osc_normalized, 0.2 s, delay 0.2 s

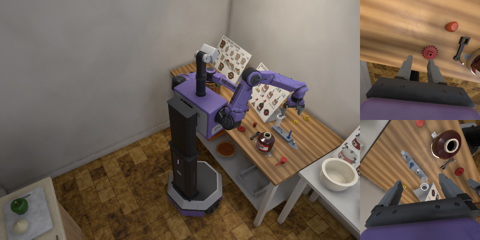R 470 -420 1095, 0 0 -100, -76 64 0, 94. L 366 -110 912, 0 1 -100, -14 -99 -1, 40. Base. Camera -828 -896 2335, 42 54 -73, 76 -65 -4

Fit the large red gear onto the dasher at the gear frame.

[0.000, 0.000, 0.000, 0.000, 0.000, 0.000, -1.00, 0.001, -0.005, -0.003, 0.000, 0.000, 0.000, 0.15, 0.000, 0.000, 0.000]
